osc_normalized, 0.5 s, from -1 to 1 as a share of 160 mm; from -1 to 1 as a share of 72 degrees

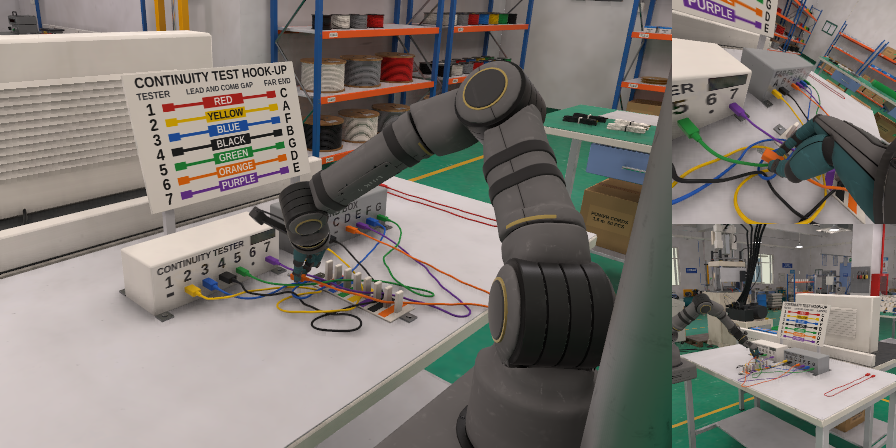R 548 -135 51, 32 7 -95, 20 -98 0, 0, tips 14 30 104, 14 49 105, 5 37 53. Base. Camera -122 526 525, 62 -69 -37, -74 -68 3

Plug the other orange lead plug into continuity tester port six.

[0.302, 0.016, -0.079, 0.005, 0.001, -0.097, 1.00, 0.000, 0.000, 0.000, 0.000, 0.000, 0.000, 0.000, 0.000, 0.000, 0.000, 0.000, 0.000]
